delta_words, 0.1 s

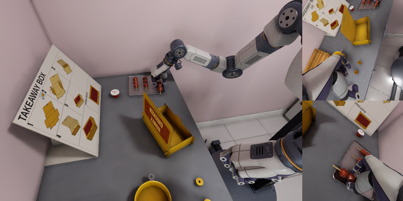R 53 572 670, 12 99 1, -99 12 -8, 11, tips 15 28 124, 15 65 126, 6 43 75, -10 40 67, -22 39 60. L 244 402 142, 28 95 -14, 86 -31 -41, 32, tips 15 -15 108, 15 -79 109, 6 -44 74, -10 -40 66, -21 -39 59. Base. Camera 593, 1 72 69, 100 -1 0

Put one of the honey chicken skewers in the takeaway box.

R right 1 down 1 tipaway 0 close 11t501512497i502488496m500500497r500500497l501500497 L right 0 tipaway 0 open 1t500500500i500499500m500500500r500500500l500500499 B500500500
